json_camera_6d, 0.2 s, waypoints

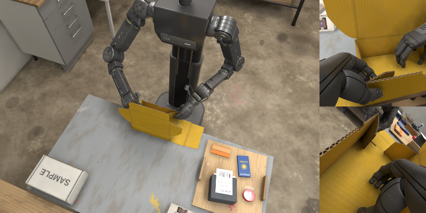R -64 83 1402, 1 53 85, 91 34 -23, 44, tips 13 11 104, 18 68 105, 3 68 105, -10 68 102, -23 70 92. L 91 38 1381, -61 27 75, 26 -82 50, 12, tips 13 -31 105, 17 -61 105, 3 -52 106, -11 -49 103, -24 -48 92. Base. Camera 2109, -1 -53 -85
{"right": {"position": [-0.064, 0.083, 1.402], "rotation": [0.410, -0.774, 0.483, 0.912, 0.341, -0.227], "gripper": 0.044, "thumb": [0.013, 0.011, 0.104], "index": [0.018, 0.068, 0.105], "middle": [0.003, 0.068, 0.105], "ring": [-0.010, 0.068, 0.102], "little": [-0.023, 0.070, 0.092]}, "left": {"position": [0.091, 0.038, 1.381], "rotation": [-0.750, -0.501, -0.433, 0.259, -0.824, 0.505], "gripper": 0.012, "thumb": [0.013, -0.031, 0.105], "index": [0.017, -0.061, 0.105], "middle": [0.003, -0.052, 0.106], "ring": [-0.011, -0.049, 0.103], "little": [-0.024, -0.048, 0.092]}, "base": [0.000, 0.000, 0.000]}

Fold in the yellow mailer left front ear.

{"right": {"position": [-0.066, 0.086, 1.410], "rotation": [0.408, -0.777, 0.479, 0.913, 0.347, -0.215], "gripper": 0.042, "thumb": [0.012, 0.013, 0.104], "index": [0.018, 0.066, 0.105], "middle": [0.003, 0.068, 0.106], "ring": [-0.010, 0.068, 0.102], "little": [-0.023, 0.070, 0.092]}, "left": {"position": [0.089, 0.039, 1.382], "rotation": [-0.749, -0.499, -0.435, 0.257, -0.825, 0.503], "gripper": 0.000, "thumb": [0.015, -0.049, 0.097], "index": [0.017, -0.051, 0.103], "middle": [0.003, -0.045, 0.103], "ring": [-0.011, -0.050, 0.102], "little": [-0.024, -0.052, 0.092]}, "base": [0.000, 0.000, 0.000]}
